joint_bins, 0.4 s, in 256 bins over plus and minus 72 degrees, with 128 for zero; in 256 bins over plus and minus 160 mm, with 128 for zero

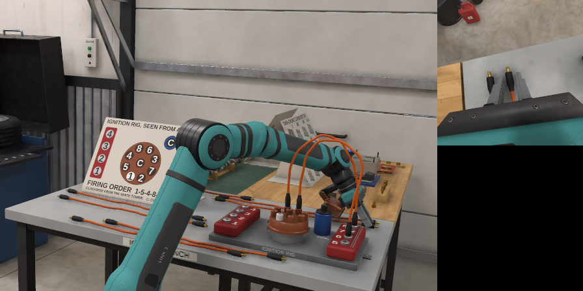R joints 23 23 82 -35 62 -104, 826 -447 19, 4 -57 -82, -100 -7 0, 24. Base. Camera -795 -722 539, 87 45 -18, 46 -88 5

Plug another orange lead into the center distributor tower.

128 128 128 128 128 128 0 128 128 128
